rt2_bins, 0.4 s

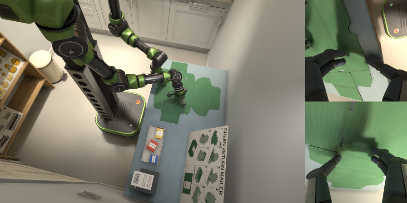R 556 -43 921, 19 15 -97, -49 87 4, 72, tips 0 -45 146, 12 44 147, -12 44 147. L 381 75 911, 32 -18 -93, -81 45 -37, 43, tips 0 30 129, 12 -30 131, -12 -30 131. Base. Camera 476 -634 2105, -8 40 -91, 97 22 1

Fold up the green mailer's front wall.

0 128 128 127 128 128 128 111 128 128 128 128 128 128 128 128 128 138 128 128 127 128 128 162 128 129 129 128 128 128 128 128 128 128 128 128
